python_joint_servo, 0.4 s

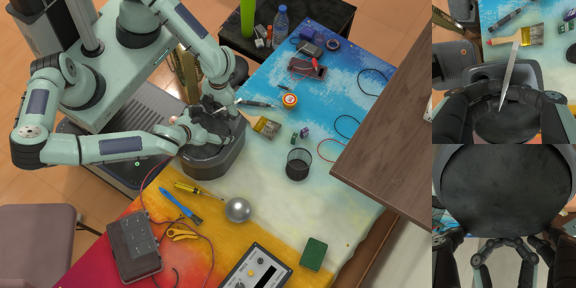R joints 44 48 63 111 -38 47 -160, 547 -46 857, 1 71 -70, -100 7 6, 134, tips 0 -82 176, 15 88 177, -15 60 178. L joints -64 50 -55 99 -136 -67 18, 546 9 851, 0 -2 -100, 100 -5 0, 0, tips 0 10 158, 15 -7 161, -15 -4 159. Torso joints 367. Camera 1104 -688 2341, -30 35 -89, 82 58 -4
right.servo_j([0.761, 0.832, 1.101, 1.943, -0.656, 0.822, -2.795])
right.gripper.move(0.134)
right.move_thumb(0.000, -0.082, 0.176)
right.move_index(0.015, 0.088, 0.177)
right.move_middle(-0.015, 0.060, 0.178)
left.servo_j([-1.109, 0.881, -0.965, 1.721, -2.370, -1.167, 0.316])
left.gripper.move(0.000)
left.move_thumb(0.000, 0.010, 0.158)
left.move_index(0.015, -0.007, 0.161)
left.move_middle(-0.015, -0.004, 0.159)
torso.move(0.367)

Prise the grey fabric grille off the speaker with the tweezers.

right.servo_j([0.762, 0.831, 1.102, 1.945, -0.656, 0.820, -2.795])
right.gripper.move(0.116)
right.move_thumb(0.000, -0.075, 0.177)
right.move_index(0.015, 0.071, 0.181)
left.servo_j([-1.110, 0.880, -0.966, 1.722, -2.370, -1.168, 0.316])
left.move_thumb(0.000, 0.002, 0.154)
left.move_index(0.015, 0.002, 0.155)
left.move_middle(-0.015, -0.001, 0.157)
